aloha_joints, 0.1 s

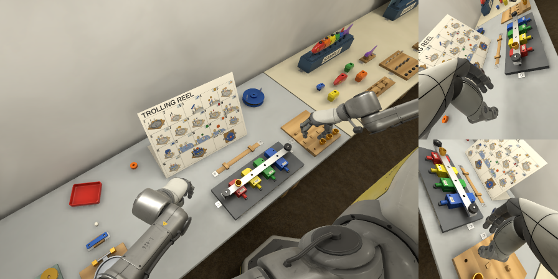R joints 4 78 -54 136 15 -38 46, 398 -291 108, 0 0 -100, 82 57 0, 38, tips 14 24 134, 26 78 136, 7 78 136, -11 43 71. L joints 49 84 -88 127 58 -19 6, 474 296 131, 0 0 -100, -50 87 0, 40, tips 14 -22 134, 26 -78 136, 7 -79 135, -11 -43 71. Torso joints 865. Base. Camera 157 421 952, 47 -35 -81, -60 -80 -1
[0.852, 1.459, -1.544, 2.213, 1.005, -0.337, 0.110, 0.39, 0.014, -0.022, 0.134, 0.026, -0.078, 0.136, 0.007, -0.079, 0.135, -0.011, -0.043, 0.071, 0.076, 1.357, -0.945, 2.368, 0.262, -0.660, 0.800, 0.37, 0.014, 0.024, 0.134, 0.026, 0.078, 0.136, 0.007, 0.078, 0.136, -0.011, 0.043, 0.071, 0.865, 0.000, 0.000, 0.000]

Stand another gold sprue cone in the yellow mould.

[0.853, 1.458, -1.544, 2.212, 1.006, -0.338, 0.110, 0.39, 0.014, -0.022, 0.134, 0.026, -0.079, 0.136, 0.007, -0.079, 0.135, -0.011, -0.044, 0.070, -0.097, 1.444, -0.838, 2.317, 0.194, -0.517, 0.868, 0.37, 0.014, 0.024, 0.134, 0.026, 0.078, 0.136, 0.007, 0.078, 0.136, -0.011, 0.043, 0.071, 0.865, 0.000, 0.000, 0.000]
